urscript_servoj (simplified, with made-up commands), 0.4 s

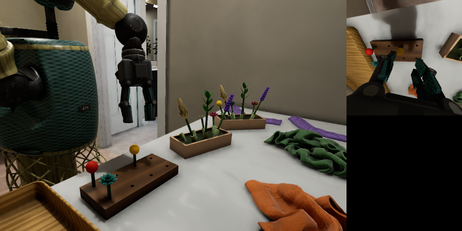R joints 161 19 26 124 -55 -51 90, 618 -169 169, 22 -20 -95, 55 83 -4, 50. Torso joints 476. Camera 945 -607 334, -43 85 -29, 89 46 2
servoj([2.8082, 0.3257, 0.4532, 2.1586, -0.9541, -0.8926, 1.5672])
rq_move(140)
set_torso([0.476])

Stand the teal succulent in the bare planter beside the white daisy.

servoj([2.7857, 0.5184, 0.3494, 2.0747, -0.9099, -0.9779, 1.4046])
